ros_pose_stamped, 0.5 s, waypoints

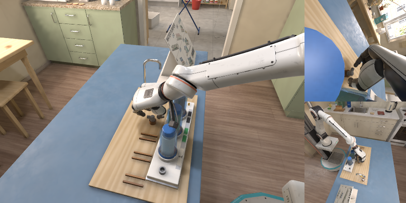R 707 -213 60, -1 -41 -91, 100 3 -3, 29, tips 21 31 176, 22 102 178, 9 62 105, -14 57 94, -31 55 84. Base. Camera 543 294 606, 22 -72 -66, -96 -28 -2
pose: {position: {x: 0.7074, y: -0.2128, z: 0.0598}, orientation: {x: 0.678, y: 0.705, z: -0.154, w: 0.140}}
gripper: {position: 0.0292}
thumb: {thumb_x: 0.0210, thumb_y: 0.0313, thumb_z: 0.1763}
index: {index_x: 0.0218, index_y: 0.1018, index_z: 0.1783}
middle: {middle_x: 0.0089, middle_y: 0.0619, middle_z: 0.1052}
ring: {ring_x: -0.0142, ring_y: 0.0573, ring_z: 0.0940}
little: {little_x: -0.0306, little_y: 0.0553, little_z: 0.0845}
base: {forward: 0.0000, left: 0.0000, turn_left: 0.000}

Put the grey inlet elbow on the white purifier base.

pose: {position: {x: 0.7076, y: -0.2130, z: 0.0481}, orientation: {x: 0.678, y: 0.705, z: -0.153, w: 0.141}}
gripper: {position: 0.0273}
thumb: {thumb_x: 0.0209, thumb_y: 0.0333, thumb_z: 0.1763}
index: {index_x: 0.0212, index_y: 0.0987, index_z: 0.1783}
middle: {middle_x: 0.0087, middle_y: 0.0615, middle_z: 0.1052}
ring: {ring_x: -0.0144, ring_y: 0.0570, ring_z: 0.0937}
little: {little_x: -0.0298, little_y: 0.0562, little_z: 0.0840}
